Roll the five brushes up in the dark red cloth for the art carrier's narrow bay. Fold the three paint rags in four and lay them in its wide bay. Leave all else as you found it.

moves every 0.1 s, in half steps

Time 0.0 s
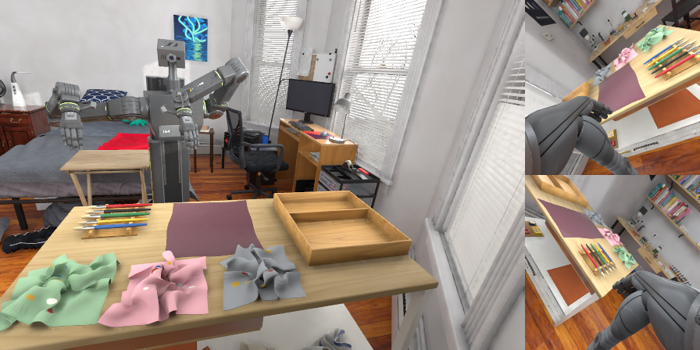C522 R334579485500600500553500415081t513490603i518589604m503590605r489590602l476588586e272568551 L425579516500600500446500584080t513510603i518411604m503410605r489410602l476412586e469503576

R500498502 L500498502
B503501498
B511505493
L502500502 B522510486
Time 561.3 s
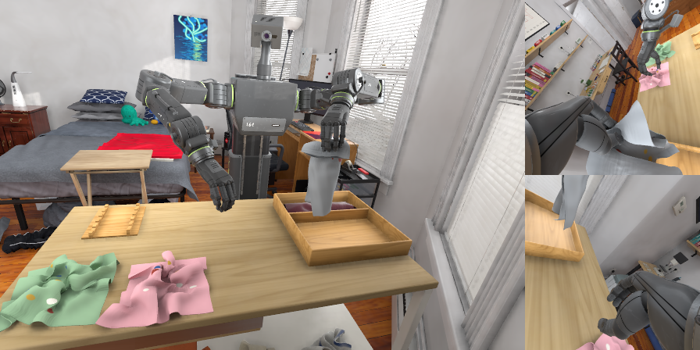C522 R482582397506600496581493442028t513519604i518560605m503560605r489560602l477562592e415520467 L548545420504599490549507587000t514468604i518454606m505456605r489461603l477460592e603510504

L474498501e484492489 B502511500
L478498500 B502510500
L478498502 B502509500
L480498502 B501507500
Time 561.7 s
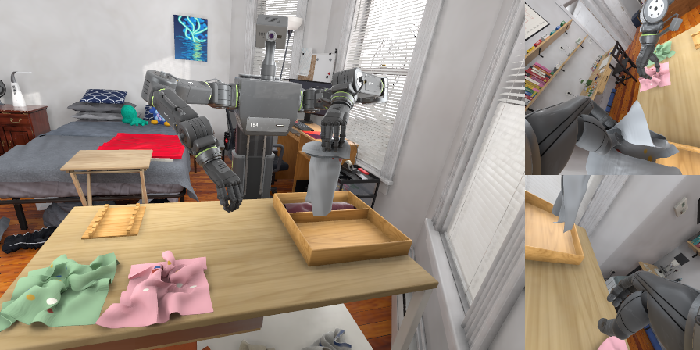C522 R486582397506600496581493442028t513519604i518560605m503560605r489560602l477562592e419520467 L548545420504599489549507587000t514468604i518454606m505456605r489461603l477460592e605509503

L480500502 B501507500
L484498501 B501506500
L486498503 B501505500
L492498501 B501504500
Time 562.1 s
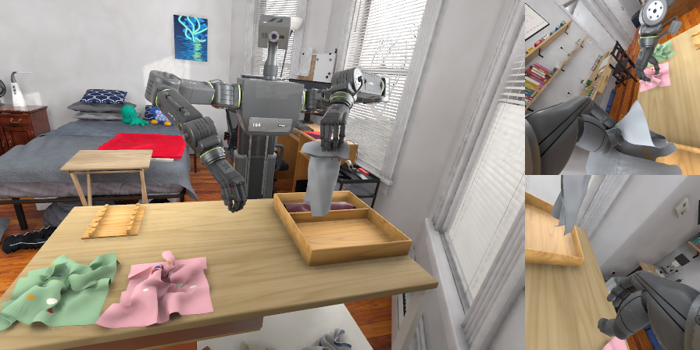C522 R489582397506600496581493442028t513519604i518560605m503560605r489560602l477562592e422520468 L548545420504599489549507587000t514468604i518454606m505456605r489461603l477460592e606509502

L490498502 B501503500
B500502500
hold
hold
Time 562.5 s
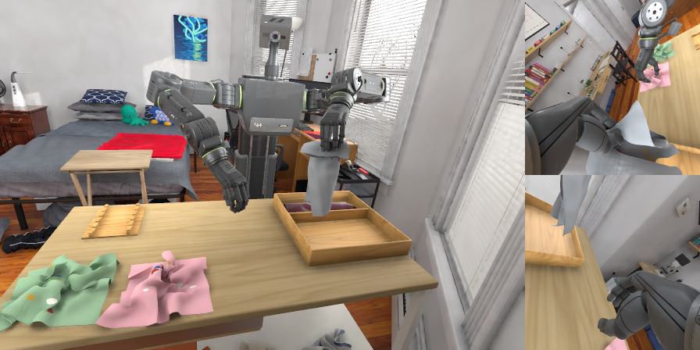C522 R490582398506600497581493442028t513519604i518560605m503560605r489560602l477562592e423520468 L548545420504599490549507587000t514468604i518454606m505456605r489461603l477460592e606509502

hold
L500500502
hold
hold
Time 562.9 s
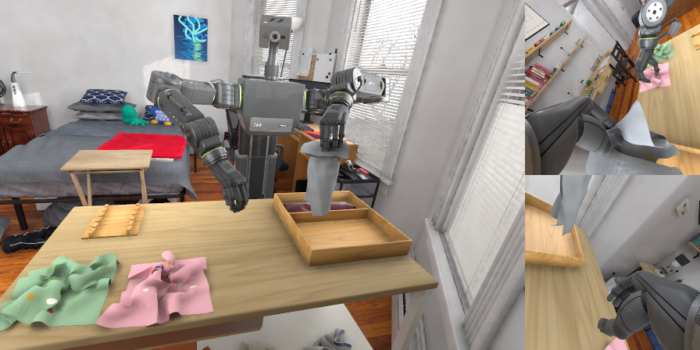C522 R490582398506600496581493442028t513519604i518560605m503560605r489560602l477562592e423520468 L547545420504599489549507587000t514468604i518454606m505456605r489461603l477460592e606509502

hold
hold
hold
hold
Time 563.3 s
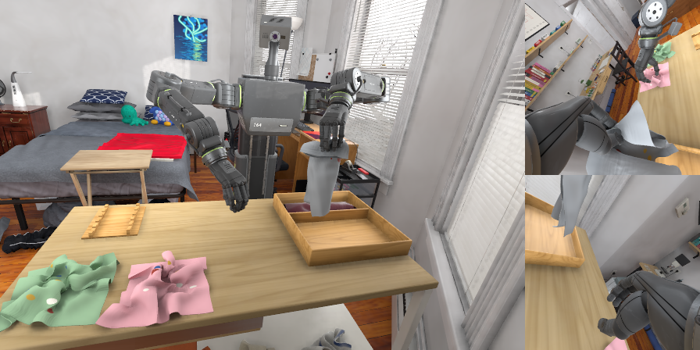C522 R489582398506600496581493442028t513519604i518560605m503560605r489560602l477562592e423520468 L547545420504599489549507587000t514468604i518454606m505456605r489461603l477460592e606509502

hold
hold
hold
hold
